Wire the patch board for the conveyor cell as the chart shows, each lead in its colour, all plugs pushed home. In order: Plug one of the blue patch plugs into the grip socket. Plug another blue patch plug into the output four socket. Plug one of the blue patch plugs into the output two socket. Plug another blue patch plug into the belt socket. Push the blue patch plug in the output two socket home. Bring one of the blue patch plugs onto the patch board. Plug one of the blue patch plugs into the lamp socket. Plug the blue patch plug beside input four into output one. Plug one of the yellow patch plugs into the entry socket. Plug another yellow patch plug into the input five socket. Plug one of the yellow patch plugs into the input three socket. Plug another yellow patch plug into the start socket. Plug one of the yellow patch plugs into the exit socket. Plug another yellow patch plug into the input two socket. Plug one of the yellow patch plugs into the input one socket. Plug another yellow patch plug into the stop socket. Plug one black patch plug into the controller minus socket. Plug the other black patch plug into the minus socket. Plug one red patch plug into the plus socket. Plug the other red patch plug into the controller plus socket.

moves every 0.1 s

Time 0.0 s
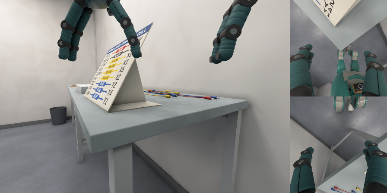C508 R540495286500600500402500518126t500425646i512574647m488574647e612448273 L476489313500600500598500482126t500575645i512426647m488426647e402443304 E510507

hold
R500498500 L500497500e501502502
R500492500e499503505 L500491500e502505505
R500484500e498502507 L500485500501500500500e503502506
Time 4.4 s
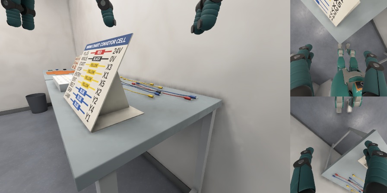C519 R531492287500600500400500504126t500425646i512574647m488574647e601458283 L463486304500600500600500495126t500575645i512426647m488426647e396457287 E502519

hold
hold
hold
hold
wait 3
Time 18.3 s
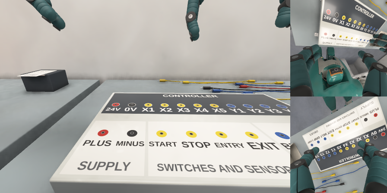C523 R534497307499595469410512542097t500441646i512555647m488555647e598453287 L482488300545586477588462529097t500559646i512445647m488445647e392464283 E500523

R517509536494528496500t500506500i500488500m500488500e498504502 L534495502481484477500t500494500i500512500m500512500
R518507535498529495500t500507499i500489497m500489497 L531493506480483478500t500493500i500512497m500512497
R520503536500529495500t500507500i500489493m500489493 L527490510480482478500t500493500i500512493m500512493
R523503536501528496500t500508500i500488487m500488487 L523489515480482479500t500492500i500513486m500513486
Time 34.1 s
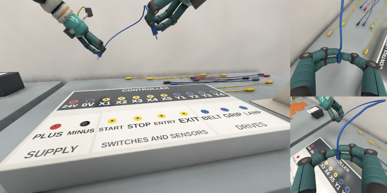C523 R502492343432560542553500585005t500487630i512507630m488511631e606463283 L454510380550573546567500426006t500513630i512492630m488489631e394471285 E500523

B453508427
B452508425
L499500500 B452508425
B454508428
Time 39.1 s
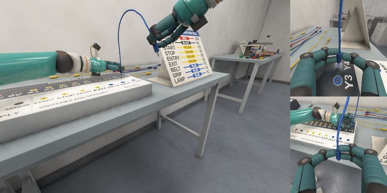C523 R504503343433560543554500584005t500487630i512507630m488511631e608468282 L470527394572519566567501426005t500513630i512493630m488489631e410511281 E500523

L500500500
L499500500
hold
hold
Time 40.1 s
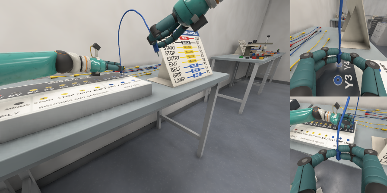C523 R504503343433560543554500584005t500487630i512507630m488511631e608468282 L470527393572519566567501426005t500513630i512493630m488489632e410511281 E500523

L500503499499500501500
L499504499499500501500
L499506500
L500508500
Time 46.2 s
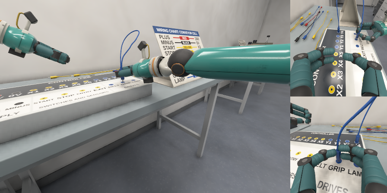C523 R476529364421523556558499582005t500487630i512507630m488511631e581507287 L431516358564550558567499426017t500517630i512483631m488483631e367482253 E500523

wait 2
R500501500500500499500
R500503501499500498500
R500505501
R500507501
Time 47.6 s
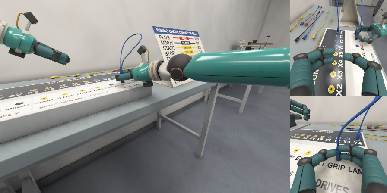C523 R475532364421523556557499582005t500487630i512507630m488511631e580508287 L431516358564550558567500426017t500517630i512483631m488483631e367482253 E500523

R500501501500500500500 L500501501
R500501501500500499500
hold
R500501501500500500500
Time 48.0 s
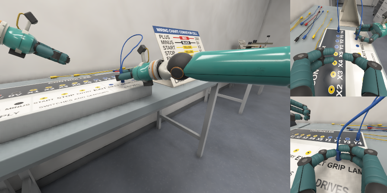C523 R475532364421524556557499582005t500487630i512507630m488511631e580507287 L432516358564550558567499426017t500517630i512483631m488483631e367482253 E500523

hold
hold
hold
R500501501500500499500t500518487i500488492m500484490
Rt500510494i500496497m500492495
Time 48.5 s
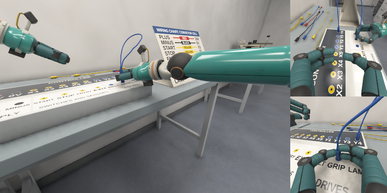C523 R475532364421524556557499582005t500487630i512507630m488511631e580507287 L432516358564550558567500426017t500517630i512483631m488483631e367482253 E500523

Rt500499498i500506500m500502498
Rt500495500i500509501m500505499
Rt500495500i500510501m500506499
R500500500t500495501i500507501m500505501
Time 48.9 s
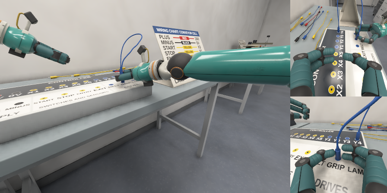C523 R475532364421525556557499582016t500483629i512516630m488515630e580507287 L432516358564550558567499426017t500517630i512483631m488483631e367482253 E500523

Rt500498500i500502500
Rm500500501
R500500500t500501500i500499500
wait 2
R500499500
R501499499
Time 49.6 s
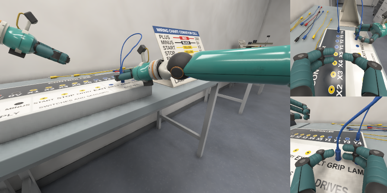C523 R475532364421525556557499582017t500482630i512517630m488516631e580507287 L432516358564550558567500426017t500517630i512483631m488483631e367482253 E500523

R502499499
R504500497
R507499495
R512498491 L500500501498497502500
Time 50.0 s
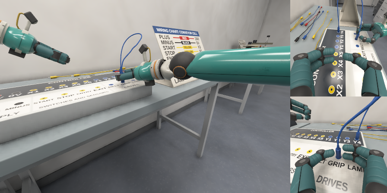C523 R477531363421525556557499582017t500482630i512517630m488516631e583507286 L432516358564550558567499426017t500517630i512483631m488483631e367482253 E500523

R517496488 L501498503495493506500
R523493486499500499500 L501496505494491508500
R531488486497500496500 L500496506493490509500
R536483488494500492500 L499497506492491510500
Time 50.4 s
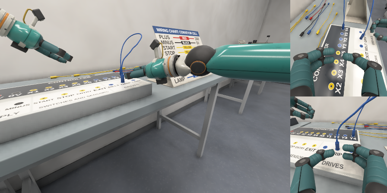C523 R488528357422528556558499582017t500482630i512517630m488516631e594505282 L431515360551562560576501435017t500517630i512483631m488483631e368474257 E500523

R540479493491500488500 L499496507491493511500
R543476496489499485500e528421505 L499497507491496511500
R545475498488499483500e521421501 L499497507491499510500
R546474500487499482500e515439495 L499496507492502510500
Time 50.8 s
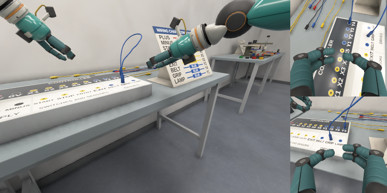C523 R507518355430552550558498582017t500482630i512516630m488516631e607477282 L431514362536576554580505440017t500517630i512483631m488483631e373471265 E500523

R546475499487496482500e510459493 L500497507492506510500
R545473499488492482500 L500496507493509510500
R544474499489489482500 L500498506494511509500
R544474499489487481500 L499498506495513508500
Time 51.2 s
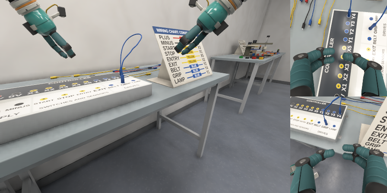C523 R527508354444576533549499587017t500482630i512516630m488516631e610462280 L430513365530586541570510429017t500517630i512483631m488483631e380470273 E500523

R545473500490487481500 L499498506495514508500
R542472499491487481500 L499498505496514508500
R537470499493488482500 L500498504497515508500
R528465498495488486500 L500498504498515507500
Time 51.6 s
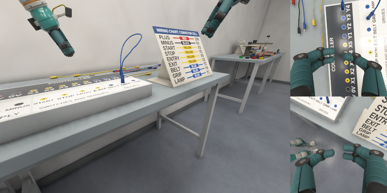C523 R546496353463592513531499595017t500482630i512516630m488516631e605454282 L430512367527592529551512415017t500517630i512483631m488483631e388468280 E500523

R518458497497488491500e483477507 L499499504498516507500
R510452497498487495500e482474504 L499499504499516507500
R506449497499488497500 L500499504499514507500
R504452496500489499500 L500498504500513506500
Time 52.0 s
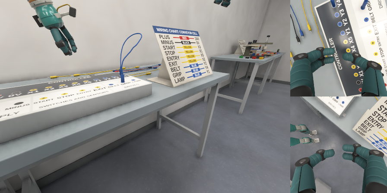C523 R553475352470595503513500599017t500482630i512516630m488516631e597443284 L430511368523595521528514405017t500517630i512483631m488483631e394467285 E500523

R503460496500490500500 L500499503500512505500
R502472498500493500500 L500499502500509504500
R500487499
R500498500
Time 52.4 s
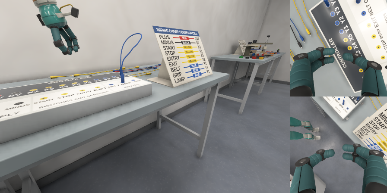C523 R553463350469595500502500600017t500482630i512516630m488516631e592438285 L430510369520596518515515402017t500517630i512483631m488483631e397466287 E500523

hold
hold
hold
Le500496500
Le500491500
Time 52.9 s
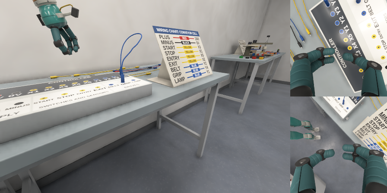C523 R553463350469595500502500600017t500482630i512516630m488516631e592438285 L430510369520596518515515402017t500517630i512483631m488483631e397466287 E500523

L500500500e500487500
L500501500499500500500e501486499
Le502484499
L501501500e501487498
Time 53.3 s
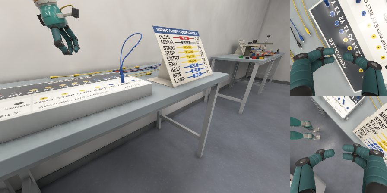C523 R553463350469595500502500600017t500482630i512516630m488516631e592438286 L430510369520596517515515402017t500517630i512483631m488483631e398459287 E500523

Le502486499
L500501499e502486499
Le503485499
Le504487500
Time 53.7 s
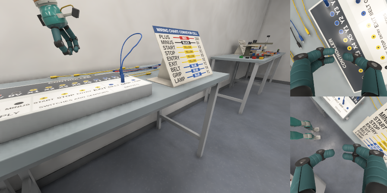C523 R553463350469595500502500600017t500482630i512516630m488516631e592438286 L429510369520596518515515402017t500517630i512483631m488483631e399453286 E500523

L500500500
hold
hold
hold
hold
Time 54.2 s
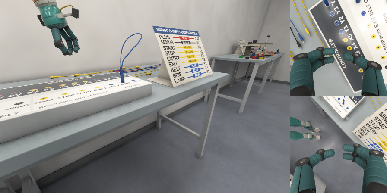C523 R553463350469595500502500600017t500482630i512516630m488516631e592438286 L429510369520596518515515402017t500517630i512483631m488483631e399451286 E500523

B502498502
B506495505
B512491508
B517487512
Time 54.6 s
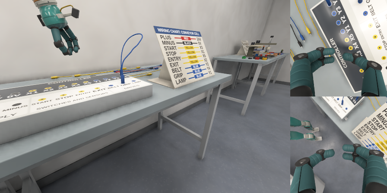C523 R553463350470595501502500600017t500482630i512516630m488516631e592438284 L429510369520596518515515402017t500517630i512483631m488483631e399452286 E500523

B521483515
B525480518
B529477522
B533474525
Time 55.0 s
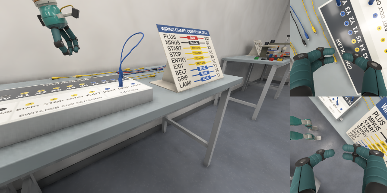C523 R553463350469595501502500600017t500482630i512516630m488516631e591438283 L429510369520596518515515402017t500517630i512483631m488483631e399452286 E500523

B537472527
B540470528
B542468530
B544466532
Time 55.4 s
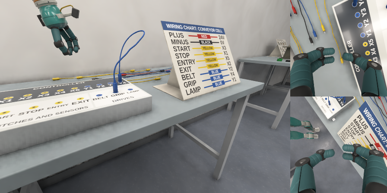C523 R553463350469595500502500600017t500482630i512516630m488516631e591438282 L429510369520596518515515402017t500517630i512483631m488483631e398451285 E500523

B546465534
B547464534
B548464534
B548464535
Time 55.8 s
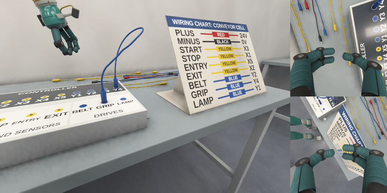C523 R553463350469595500502500600017t500482630i512516630m488516631e591438282 L429510369520596518515515402017t500517630i512483631m488483631e398451285 E500523

B547465534
B545466533
B544467532
B542468531
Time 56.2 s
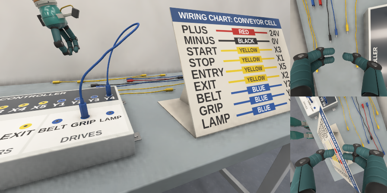C523 R553463350469595500502500600017t500482630i512516630m488516631e591438282 L429510369520596518515515402017t500517630i512483631m488483631e398451285 E500523

B539470529
B536472526
B532475523
B528478521
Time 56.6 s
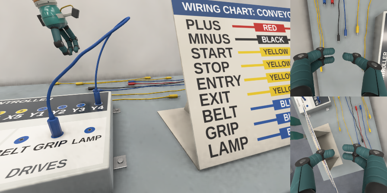C523 R553463350469595500502500600017t500482630i512516630m488516631e591438283 L429510369520596518515515402017t500517630i512483631m488483631e399451285 E500523

B524481518
B520484515
B516487512
B511491508
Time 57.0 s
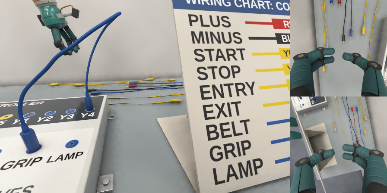C523 R553463350469595500502500600017t500482630i512516630m488516631e591438284 L429510369520596518515515402017t500517630i512483631m488483631e399451286 E500523

B506496504
hold
hold
hold
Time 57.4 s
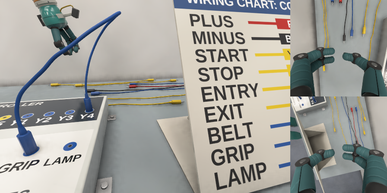C523 R553463350469595500502500600017t500482630i512516630m488516631e592438286 L429510369520596518515515402017t500517630i512483631m488483631e400451286 E500523

hold
hold
hold
hold
L508508498500499503500t500503500i500497500m500497500
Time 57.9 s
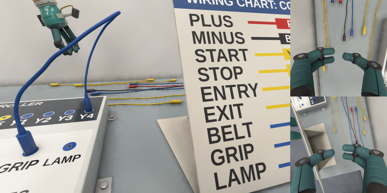C523 R553463350469595500502500600017t500482630i512516630m488516631e592438286 L429510369520596518515515402017t500517630i512483631m488483631e399451286 E500523

L516516496499498507500
L522522494498498510500m500498500
L526525493498498512500
L527527492498497513500
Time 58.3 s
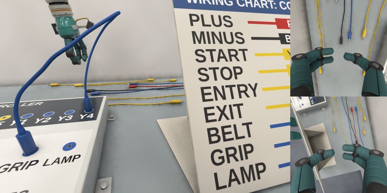C523 R553463350469595500502500600017t500482630i512516630m488516631e592438286 L438520367506599516516515402023t500520630i512481631m488481631e405452289 E500523

L527528492498497513500
L527528493498497512500e533505513
L526528493498498512500
L523527494499498511500
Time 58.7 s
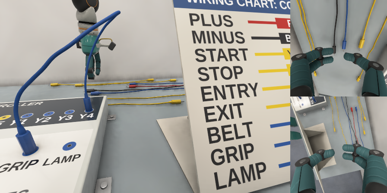C523 R553463350469595500502500600017t500482630i512516630m488516631e592438286 L449532364486598513517515403023t500520630i512481631m488481631e419455295 E500523

L518527495499498509500
L511524496499499505500
L505519498500499502500
L501510500
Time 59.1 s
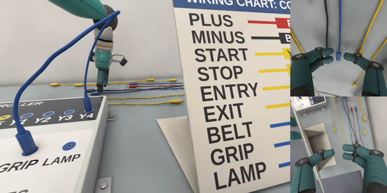C523 R553463350469595500502500600017t500482630i512516630m488516631e592438286 L455542362477597511518516403023t500520630i512481631m488481631e428461298 E500523

hold
L500500500
hold
L499501499
L492505500
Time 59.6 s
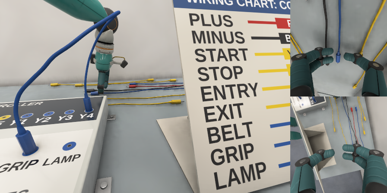C523 R553463350469595500502500600017t500482630i512516630m488516631e592438286 L455543362477597512519516403023t500520630i512481631m488481631e428461298 E500523

L485509500
L485510500500501500500
L489508500
L494505499e499499500
